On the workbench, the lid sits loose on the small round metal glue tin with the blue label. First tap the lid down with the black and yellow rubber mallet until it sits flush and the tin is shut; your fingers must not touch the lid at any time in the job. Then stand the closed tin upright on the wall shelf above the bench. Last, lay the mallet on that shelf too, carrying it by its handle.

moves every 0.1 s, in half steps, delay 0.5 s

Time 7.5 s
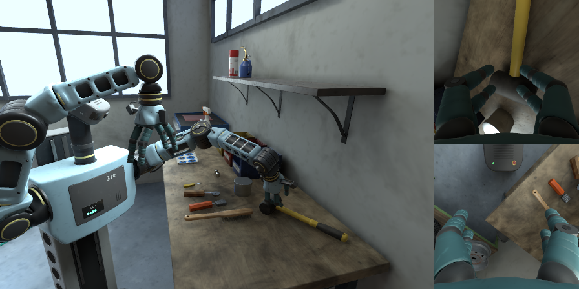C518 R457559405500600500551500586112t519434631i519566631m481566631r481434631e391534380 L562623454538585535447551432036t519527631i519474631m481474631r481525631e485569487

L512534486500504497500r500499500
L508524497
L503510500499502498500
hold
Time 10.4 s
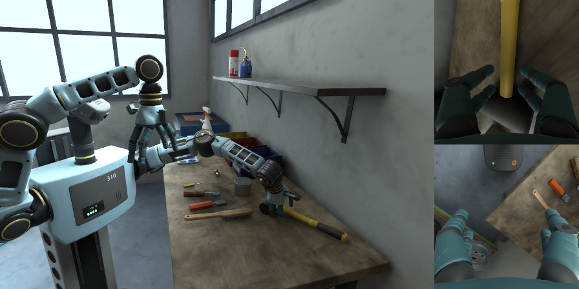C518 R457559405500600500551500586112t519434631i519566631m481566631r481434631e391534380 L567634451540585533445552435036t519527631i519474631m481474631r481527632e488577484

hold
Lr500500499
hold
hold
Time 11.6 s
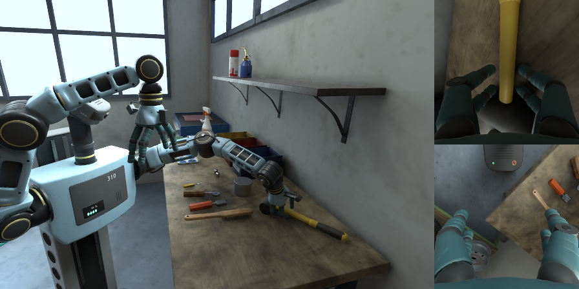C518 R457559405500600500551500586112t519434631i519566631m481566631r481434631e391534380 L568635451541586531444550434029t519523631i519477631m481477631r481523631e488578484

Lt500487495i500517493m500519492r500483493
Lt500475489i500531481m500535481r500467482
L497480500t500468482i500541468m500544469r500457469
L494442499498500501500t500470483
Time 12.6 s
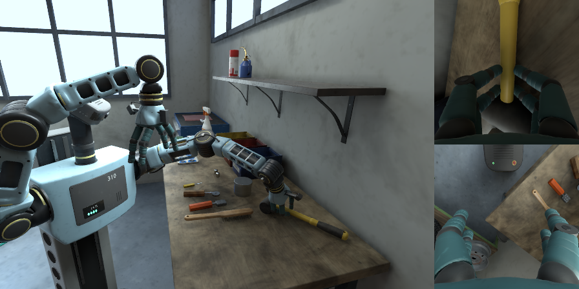C518 R457559405500600500551500586112t519434631i519566631m481566631r481434631e391534380 L569633451541586531444550434013t519517630i519487631m481485631r481516631e488577484

L412436514465428517500
L417446507462426513500
L424460504461426508500
L432472501461426505500
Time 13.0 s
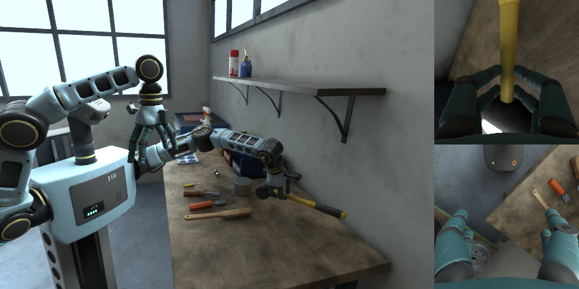C518 R457559405500600500551500586112t519434631i519566631m481566631r481434631e391534380 L562616453532590530452542423013t519517630i519487631m481485631r481516631e486571486

L442482500460426501500
L452490500459426497500
L460494501460426491500
L470496504460426488500
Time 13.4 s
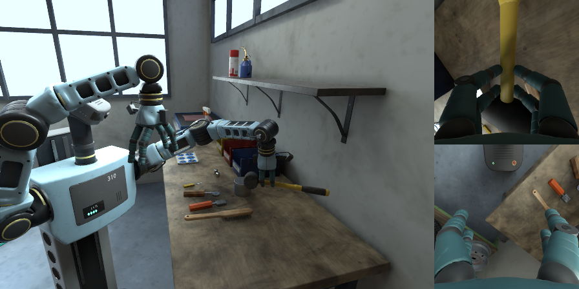C518 R457559405500600500551500586112t519434631i519566631m481566631r481434631e391534380 L548605455513597519484521404013t519516630i519487631m481485631r481516631e483566493

L476496509462426484500
L484496515465426482500
L490496523469426476500
L494496531470428472500
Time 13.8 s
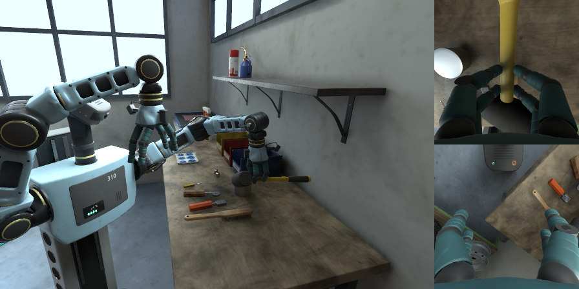C518 R457559405500600500551500586112t519434631i519566631m481566631r481434631e391534380 L539602455509600501524499403013t519516630i519487631m481485631r481516631e480566506

L497492541474428470500
L499488550477428467500
L496480559481428466500t500473487r500458469
L495468568487428464500
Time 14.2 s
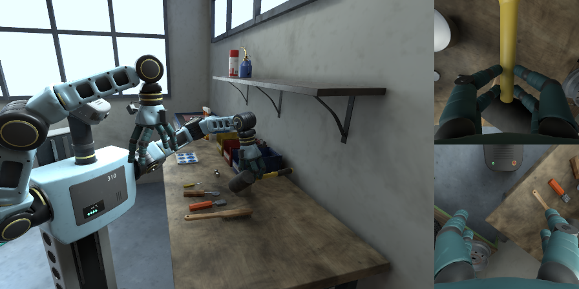C518 R457559405500600500551500586112t519434631i519566631m481566631r481434631e391534380 L536603456521597486560476424013t519516630i519487631m481485631r481516631e475570519

L490456577491428463500
L486448585495426461500
L479442593499426460500
L471440602505426461500
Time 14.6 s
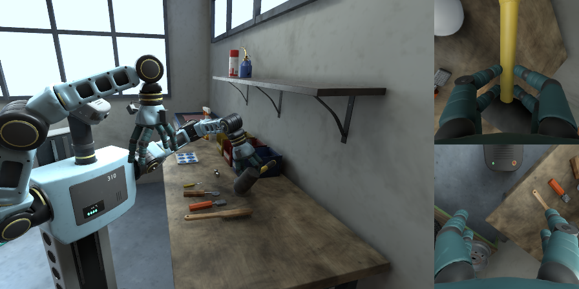C518 R457559405500600500551500586112t519434631i519566631m481566631r481434631e391534380 L536602463543589486579455459013t519516630i519487631m481485631r481516631e469576530

L468444592505434465500
L470456572507448474500
L474468551506462482500
L477474539506472488500
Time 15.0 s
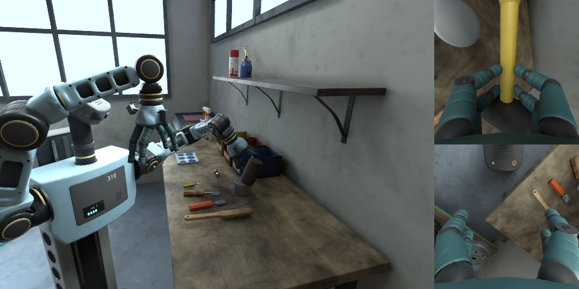C518 R457559405500600500551500586112t519434631i519566631m481566631r481434631e391534380 L536596475564577502577436495013t519516630i519487631m481484631r481515631e466582535

L479476535507476489500
L478476530507478489500
L478476533507476489500e484472505
L474474538507474489500e469452509
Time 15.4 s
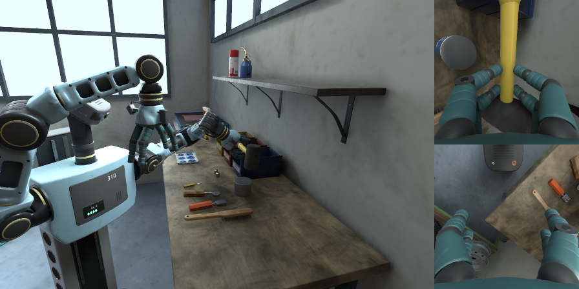C518 R457559405500600500551500586112t519434631i519566631m481566631r481434631e391534380 L532588491572562529560422519013t519516630i519487631m481484631r481515631e464585538

L472472545508472488500t499473487i500541468m500542469e457442514
L476478537505478491500e465456510
L483484524e477474506
L492492509500494497500
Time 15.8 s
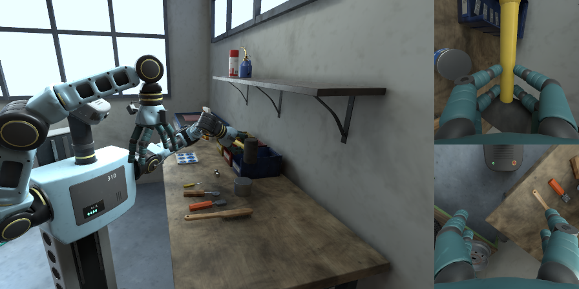C518 R457559405500600500551500586112t519434631i519566631m481566631r481434631e391534380 L529584497571556542551417525013t519516630i519487631m481484631r481515631e464585538

hold
hold
hold
Li500537471r500460470
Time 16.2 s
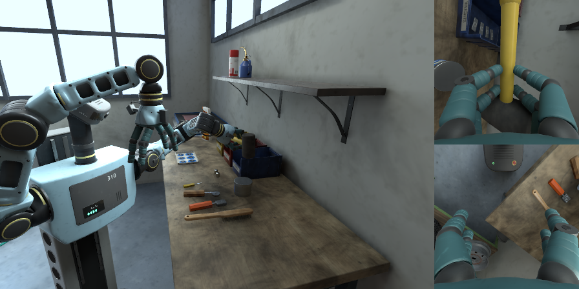C518 R457559405500600500551500586112t519434631i519566631m481566631r481434631e391534380 L526581504568550554542413527013t518516630i519487631m481484631r481515631e458578539

L493494498
L493494498
L493494498
hold
